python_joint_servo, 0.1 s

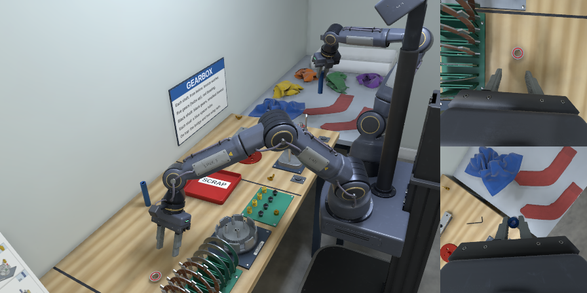R joints 6 -16 0 104 -37 73 -134, 339 -402 260, 27 -31 -91, -76 -65 0, 21. L joints 27 35 -16 64 -29 56 -119, 472 642 74, 2 40 -92, 100 -5 0, 51. Torso joints 456. Base. Camera -97 1165 860, 47 -71 -52, -86 -51 -9
right.servo_j([0.100, -0.278, 0.008, 1.818, -0.643, 1.268, -2.333])
right.gripper.move(0.021)
left.servo_j([0.464, 0.605, -0.271, 1.119, -0.509, 0.981, -2.080])
left.gripper.move(0.051)
torso.move(0.456)
base.move(0.000, 0.000, 0.000)

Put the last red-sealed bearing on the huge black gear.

right.servo_j([0.100, -0.278, 0.010, 1.818, -0.644, 1.269, -2.332])
right.gripper.move(0.000)
left.servo_j([0.563, 0.736, -0.248, 0.894, -0.455, 1.034, -2.140])
